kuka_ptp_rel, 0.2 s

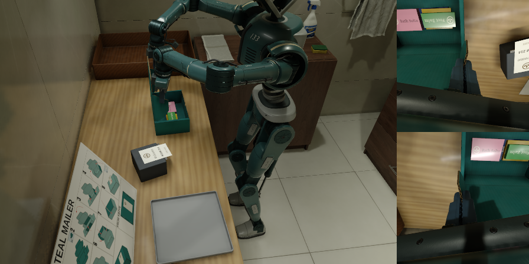R joints 101 30 -102 89 -84 80 39, 520 -119 197, 10 3 -99, -32 95 0, 2. L joints 104 30 -105 93 -83 78 50, 503 115 197, 10 -2 -99, 20 98 0, 2. Torso joints 486. Base. Camera 505 1235 986, -10 -75 -66, -99 13 1

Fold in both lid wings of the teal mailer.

R: PTP_REL {A1 1.17, A2 -0.02, A3 -1.70, A4 3.60, A5 -2.18, A6 -2.10, A7 14.60}
R: GRIP(3.0)
L: PTP_REL {A1 0.89, A2 -0.64, A3 -1.20, A4 3.18, A5 -2.65, A6 -1.37, A7 15.16}
L: GRIP(2.9)
